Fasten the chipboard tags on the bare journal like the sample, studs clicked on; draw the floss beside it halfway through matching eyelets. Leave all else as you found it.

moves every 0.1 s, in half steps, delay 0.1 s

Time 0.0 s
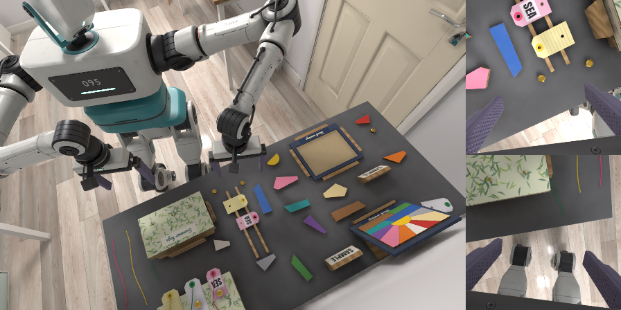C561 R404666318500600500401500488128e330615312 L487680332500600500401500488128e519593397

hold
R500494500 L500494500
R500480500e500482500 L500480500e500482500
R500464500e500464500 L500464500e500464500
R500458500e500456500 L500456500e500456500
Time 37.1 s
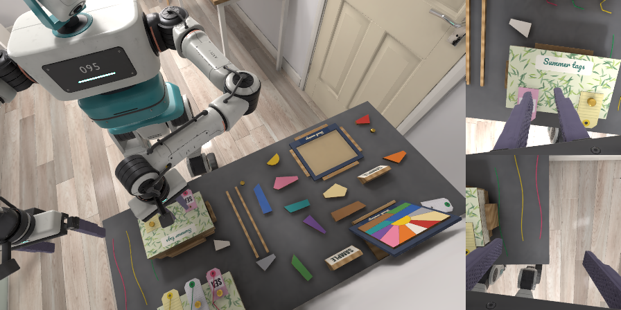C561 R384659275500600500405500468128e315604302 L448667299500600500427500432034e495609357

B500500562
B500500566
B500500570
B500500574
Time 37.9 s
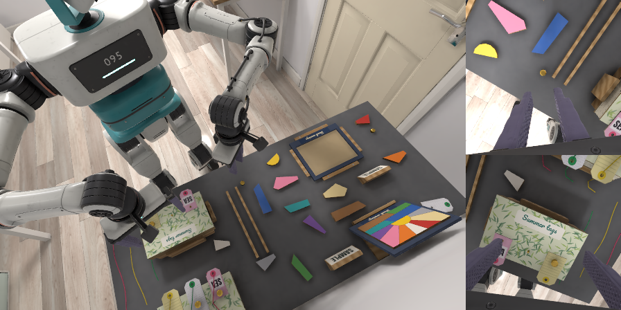C561 R439659286500600500426500433128e361604284 L488667334500600500462500408034e507609402

B500500583
B500500583
B500500582
R500500500 B500500580
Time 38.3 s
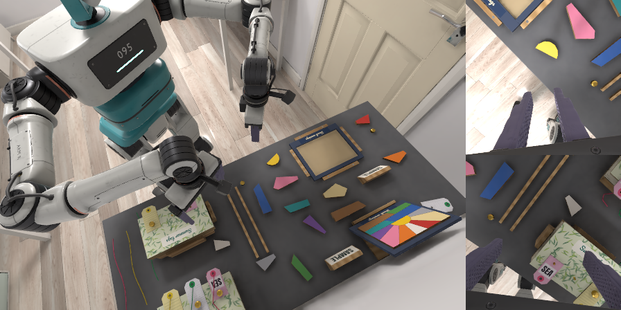C561 R472659307500600500448500414128e401604283 L505667367500600500490500401034e503609441

B500500578
B500500576
B500500574
B500500571
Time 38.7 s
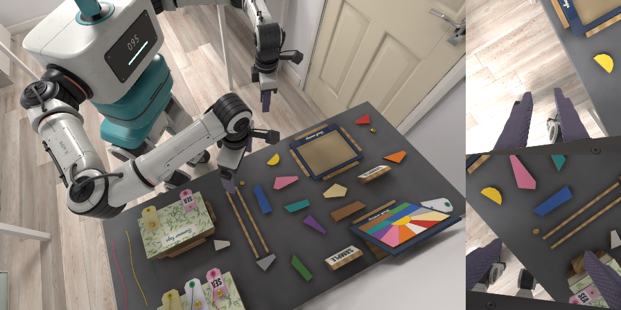C561 R491660327500600500467500406128e424604288 L511667393500600500511500401034e495609462

B500500566
B500500561
B500500557
B500500552
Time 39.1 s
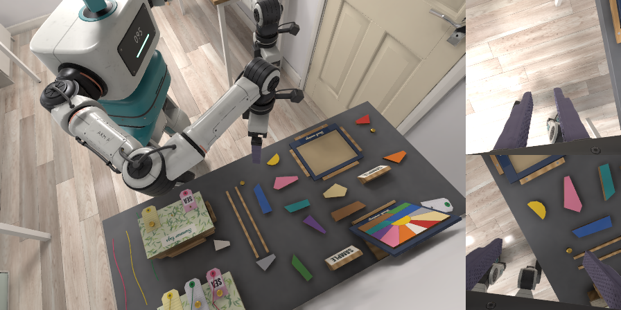C561 R505659350500600500487500401128e448604299 L512667418500600500530500405034e482609484

B500500546
R500500498 B500500539
L500500498 B500500533
L500500498500502500500 B500500527
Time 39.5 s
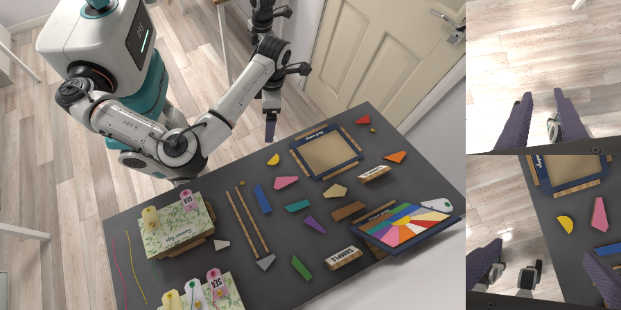C561 R513659368500600500501500400128e465604311 L509667437500600500544500410034e468609499

B500500520
R498500498 B500500513
L500500498 B500500506
hold
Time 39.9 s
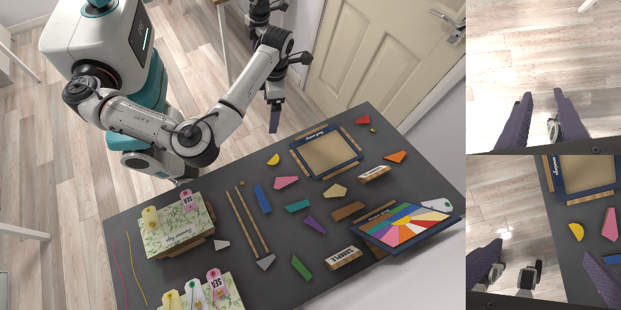C561 R514659374500600500506500400128e469604315 L508667442500600500547500412034e464609503

hold
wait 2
B501500500
B506500502
B515500505
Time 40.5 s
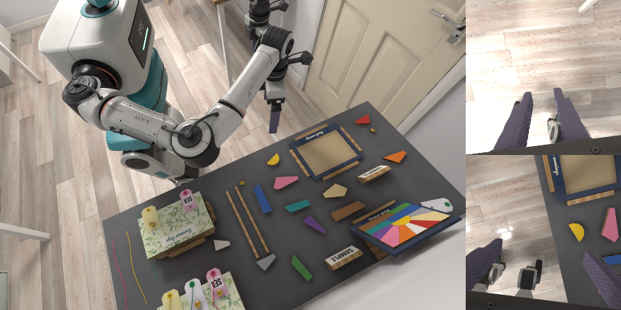C561 R514659374500600500506500400128e469604314 L508667442500600500547500412034e464609502

B525500507
B534500509
B542501512
B550501515
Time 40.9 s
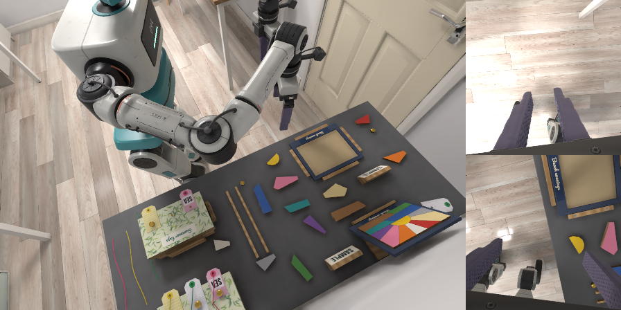C561 R525659377500600500508500400128e481604317 L517667445500600500549500413034e472609505

B556501516
B560501517
B563501518
B566501519
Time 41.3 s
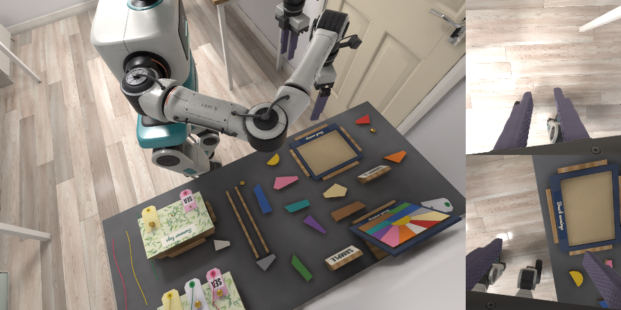C561 R550659386500600500512500401128e510604324 L540667454500600500553500415034e492609511

B568501520
B567501520
B565501519
B562501518
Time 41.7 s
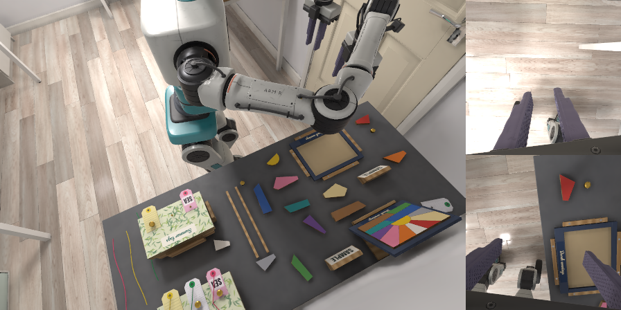C561 R581660398500600500518500402128e544604334 L566667465500600500558500419034e515609519

B558501517
B553501515
B546501513
B539500511
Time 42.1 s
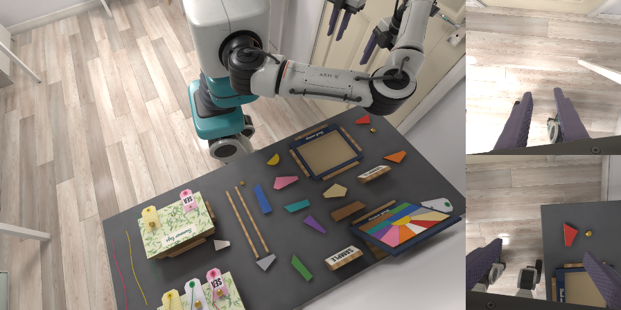C561 R610660412500600500524500403128e580604347 L592667478500600500563500422034e539609530

B530500509
B521500506
B512500503
hold
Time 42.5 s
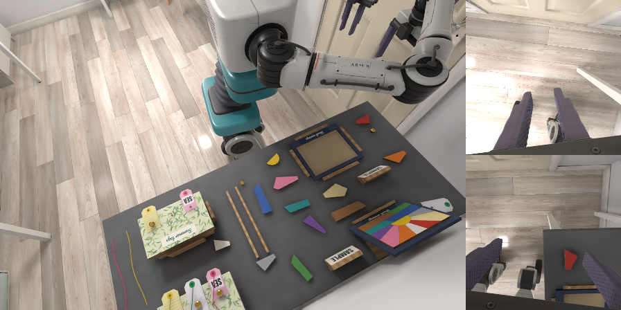C561 R622660418499600500526500404128e590604351 L601667484500600500564500424034e546609533

hold
hold
hold
hold
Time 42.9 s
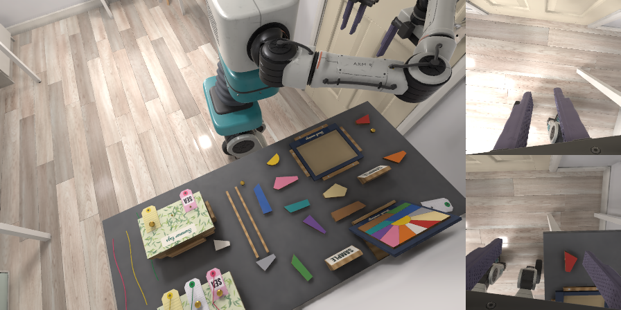C561 R622659418500600500526500404128e591604351 L602667484500600500564500424034e546609534

R503504482500510500500
R509508458500520498496
R515516427500536496500
R521522401500550496494
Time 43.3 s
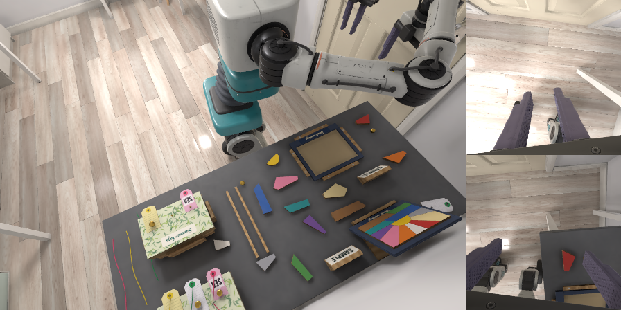C561 R623660414500600500519500402128e590605348 L602667484500600500565500424034e547609534

R524526387500558496500
R524526381498560494494
R522526379496560494500
R522526381496558496500
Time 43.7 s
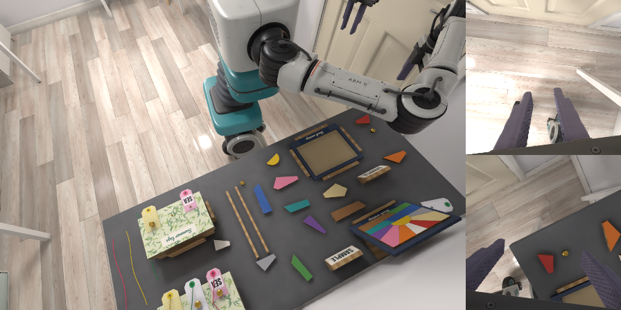C561 R629666390504600499477500403120e582608330 L602667484500600500565500424034e547609534

R524526381496558496500
R524526379496560496496
R524526379496560496500
R522526379494560496500
